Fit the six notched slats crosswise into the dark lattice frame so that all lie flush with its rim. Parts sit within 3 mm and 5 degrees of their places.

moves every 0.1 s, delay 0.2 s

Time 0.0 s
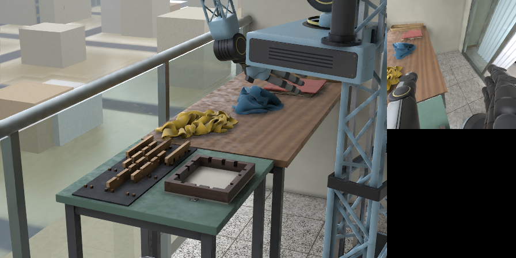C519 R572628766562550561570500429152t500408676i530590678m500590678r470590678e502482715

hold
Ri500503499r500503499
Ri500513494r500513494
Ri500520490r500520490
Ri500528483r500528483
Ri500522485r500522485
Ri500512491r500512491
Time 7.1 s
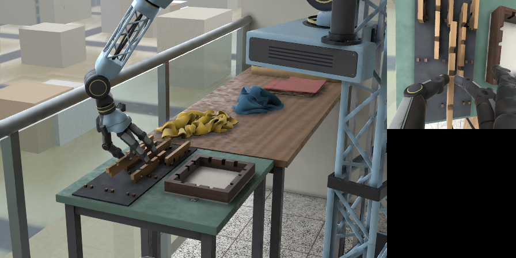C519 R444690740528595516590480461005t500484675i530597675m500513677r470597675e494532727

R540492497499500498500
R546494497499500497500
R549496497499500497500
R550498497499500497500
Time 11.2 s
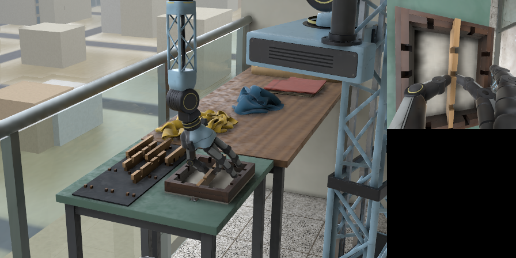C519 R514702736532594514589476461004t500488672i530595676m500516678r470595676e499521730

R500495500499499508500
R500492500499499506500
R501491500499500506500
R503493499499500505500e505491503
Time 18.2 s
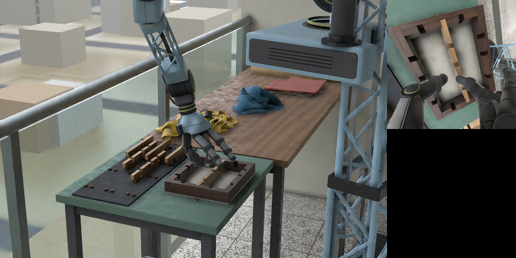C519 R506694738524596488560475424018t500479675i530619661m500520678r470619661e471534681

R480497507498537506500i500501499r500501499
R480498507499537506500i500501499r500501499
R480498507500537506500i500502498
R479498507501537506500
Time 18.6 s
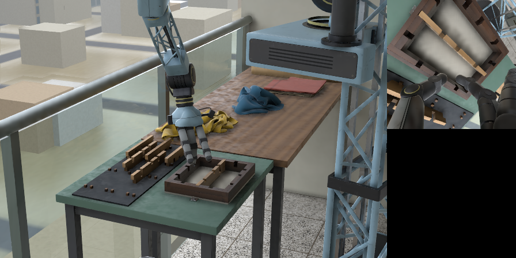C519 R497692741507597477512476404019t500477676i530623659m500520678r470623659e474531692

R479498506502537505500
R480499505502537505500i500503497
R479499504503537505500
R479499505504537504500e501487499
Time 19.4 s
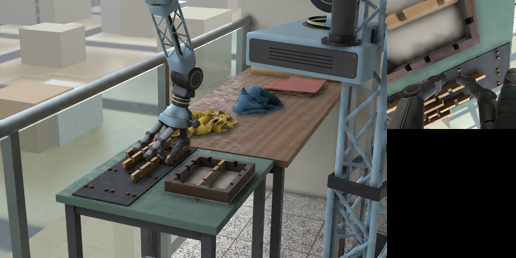C519 R477691746476597496420478444020t500477676i530622659m500520678r470623659e477521697

R477503503506537501500
R478504504506536500500
R478505503505534499500
R480506502504531499500
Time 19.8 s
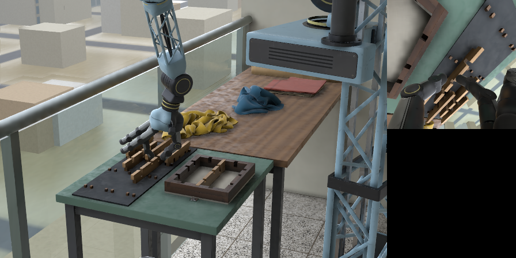C519 R468692748478596516403478493020t500477676i530622659m500520678r470623659e475519691

R484506502504525499500
R488505501503519498500
R493502500502510499500
hold
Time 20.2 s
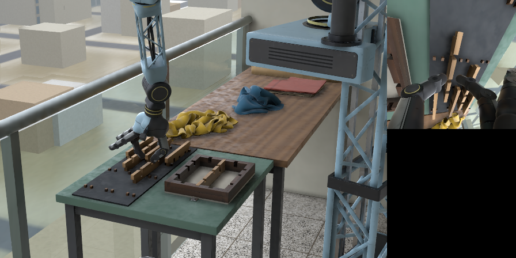C519 R460695750488595529408479533020t500477676i530622659m500520678r470623659e474521688

R501500500500500500500
hold
hold
R501506501
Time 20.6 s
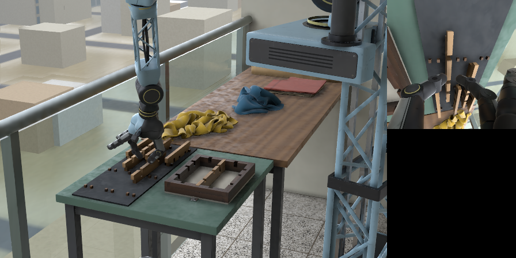C519 R459695750491595530410479538020t500477676i530622659m500520678r470623659e474521688

R502511502500500499500
R501515503
R500515502t500502500i500502498m500499500
R501511500t500505500m500495500
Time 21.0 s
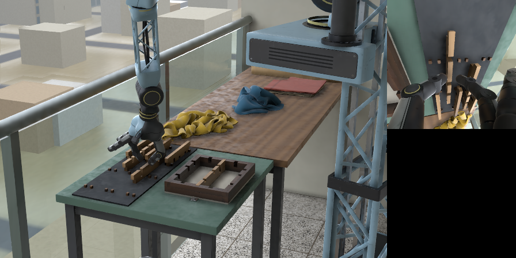C519 R459698750492595530410480538020t500477676i530622659m500520678r470623659e474525689

R501506500t500505500
R500502500t500505500m500495500
Rt500505500m500495500
R500500500t500501500m500499500
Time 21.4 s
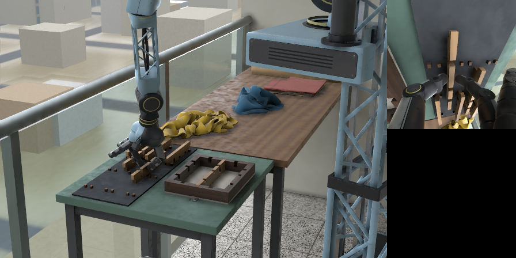C519 R460702750492595530410480538012t500481676i530621660m500516678r470623659e473528689

Rt500510496i500501499m500485494r500500499
R500496500t500519490i500498502m500470484r500497503
R500491500501500500500t500527485i500494505m500460475r500493506
R500483500i500492506m500462477r500492506
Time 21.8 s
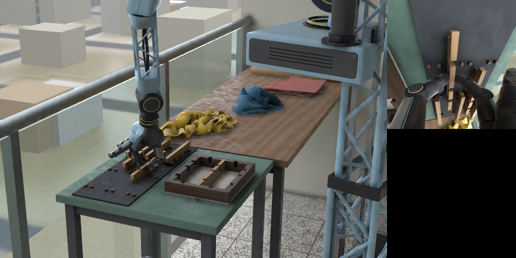C519 R460702750492595530410480538007t500483676i530621661m500514678r470621660e473528689

R500478499501500499500t500526486i500492506m500461477r500492506
R500477500t500526487i500493505r500493505
R500480500i500493504r500493505
R500488500
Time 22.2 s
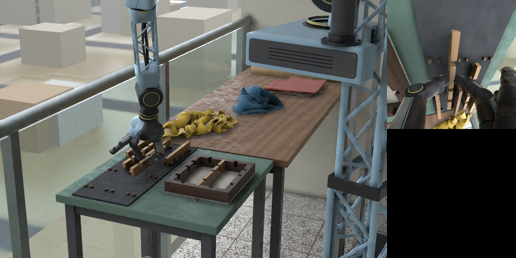C519 R459695750492595531410480538005t500485675i530612667m500513677r470612667e474520687

Ri500495503
Ri500493504r500499500
R500499500
R502499499
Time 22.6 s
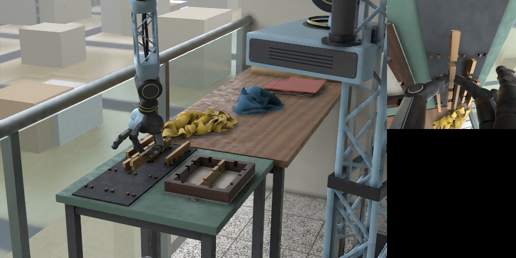C519 R459691750492595531410480538005t500485675i530605671m500513677r470607671e474517687

R509497497i500497501r500496502
R518495493501500501500i500497501r500494503e494499481
R528493489501500502500e491500470
R536493485501500502500i500496501r500495503e490505466
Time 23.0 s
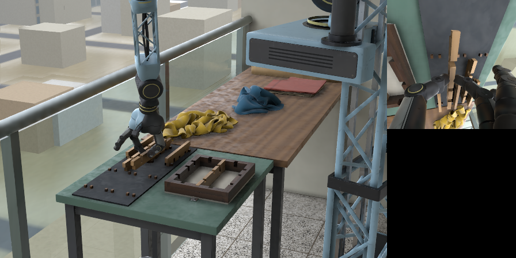C519 R463689749492595531410480538005t500485675i530598675m500513677r470603672e473517684

R542494484501500502500i500497501r500495502
R545496484502500503500
R547498483502500503500
R546499482502500502500r500498501
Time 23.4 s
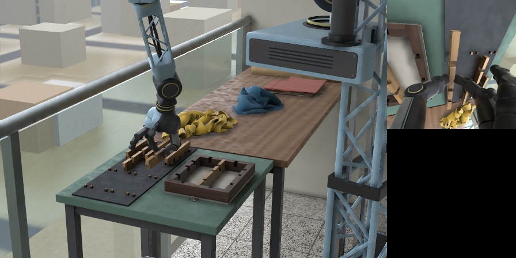C519 R478687743489594532410476538005t500485675i530595676m500513677r470598675e469520669

R546500482502500502500e494523474
R547502482502500502500e495528477
R547503482501500502500e497531484
R546504482501500502500
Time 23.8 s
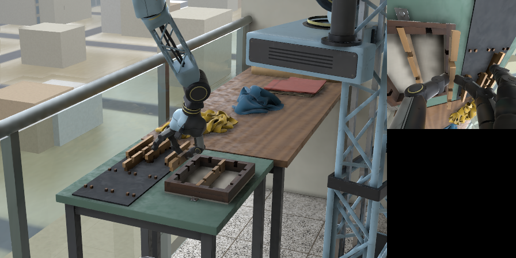C519 R501687735484592535412471537005t500485675i530595676m500513677r470595676e467529659

R544505484501500502500
R539507485501499502500
R531507488501500502500e501531495
R523506491501500502500
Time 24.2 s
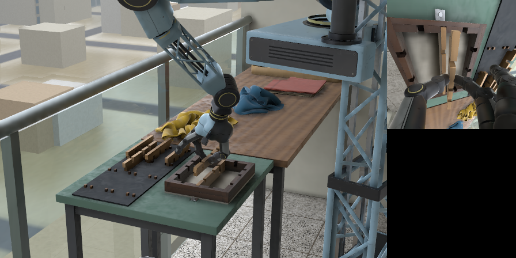C519 R517688729482591536412468536005t500485675i530595676m500513677r470595676e466543655

R513504495
hold
hold
hold
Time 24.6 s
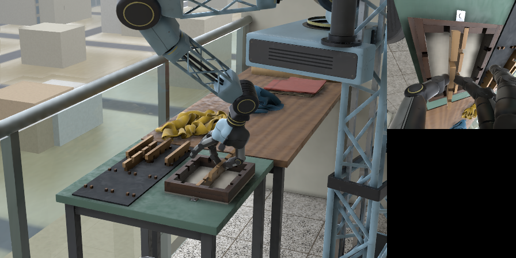C519 R525691725479591537413466536005t500485675i530595676m500513677r470595676e467550654

R500505499500500499500
R500510498
R499515498500500499500
R499516499
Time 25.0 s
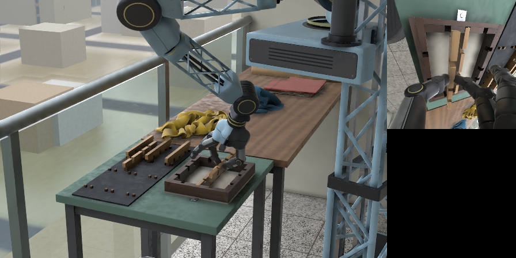C519 R525693725480591537413467536005t500485675i530595676m500513677r470595676e467552654

R500513500
R501509501
R502504500
R502501499
